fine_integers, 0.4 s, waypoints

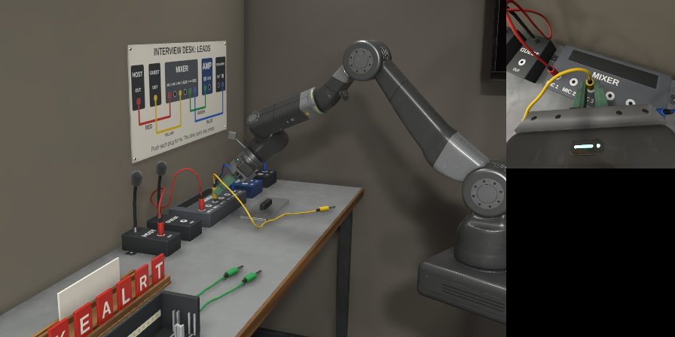R 760 259 877, 44 56 -70, 78 -62 0, 13. Base. Camera -569 1371 1342, 71 -67 -22, -68 -73 0
76034,25921,87684,-23656,-11382,-9894,1330,0,0,0

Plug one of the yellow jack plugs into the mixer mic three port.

76031,25993,86320,-23670,-11379,-9795,21,-24,9,3
